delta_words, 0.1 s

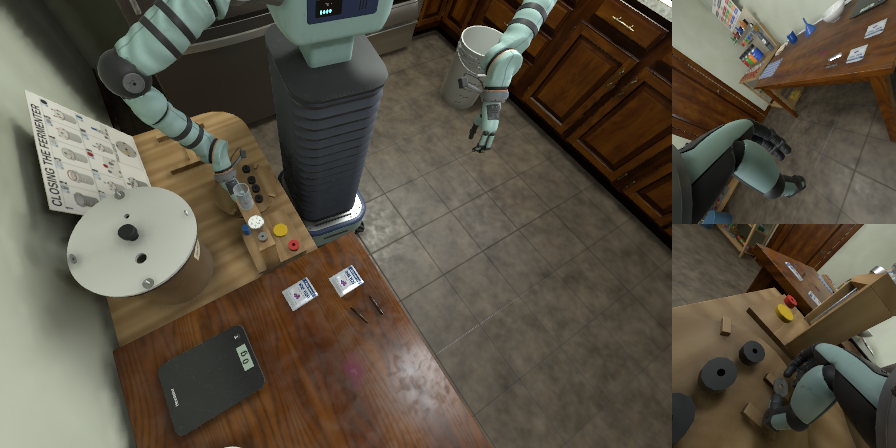R -242 895 494, 0 100 0, 50 0 -87, 16, tips 14 19 90, 14 59 92, 5 37 62. L 444 646 589, 0 100 0, -12 0 99, 32, tips 13 -17 104, 17 -61 105, 3 -62 105. Base. Camera 868, 7 90 44, 100 -7 0

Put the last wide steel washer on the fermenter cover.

R right 0 close 7t500505501i500495500m500500500 L right 0 open 1t500500499i500500500m500500500 B500500500
